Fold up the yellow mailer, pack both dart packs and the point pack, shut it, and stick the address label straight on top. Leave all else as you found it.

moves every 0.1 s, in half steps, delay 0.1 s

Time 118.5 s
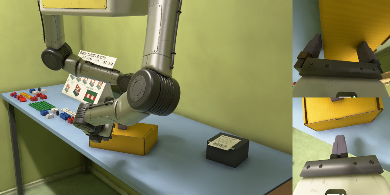C516 R464614529526564572594500466000e503550442 L480621573498600493465492407094e406551596

R497498492
hold
hold
R541486488496494480524 L498496499
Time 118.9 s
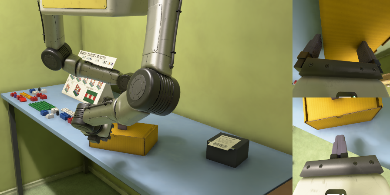C516 R463614528526564572594500466000e502549440 L480620573498600494465494407094e406551596

R584472477491490463500e550488473 L498482499
R602466475488488455500 L503460499
R601466479488488455500 L496448505503500499460
R597466477490488456500 L459458516503500499460
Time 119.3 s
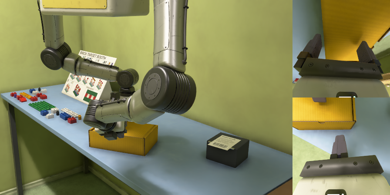C516 R480608523537561570593473474002e511547436 L480615573498600496465495407094e405550597

R596466474490488456500 L424474522503500499460e425468529
R595468476490488456500 L404482526503500499500
R596470479490488456500 L401482527505500498460
R600480476490490456500 L403482528505500498460
